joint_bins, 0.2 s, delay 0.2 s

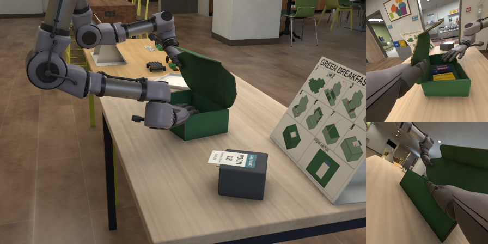R joints -26 -2 103 67 -50 -81, 305 -80 816, 26 41 -87, 61 63 48, 29, tips 56 104 75, 30 143 98, 5 154 102, -20 145 98, -44 123 85. L joints 7 14 94 62 -93 -45, 411 196 909, -30 -29 -91, -50 86 -10, 30, tips 55 -104 74, 30 -144 95, 5 -154 102, -20 -145 97, -44 -122 85. Torso joints 591. Base. Camera -159 -1308 1345, 35 87 -35, 93 -37 1

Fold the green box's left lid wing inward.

128 128 128 128 128 128 75 128 128 128 128 128 128 128 128 128 128 128 128 128 128 128 119 113 145 108 130 144 78 128 128 128 128 127 127 128 128 128 128 128 128 128 128 128 128 128 128 128
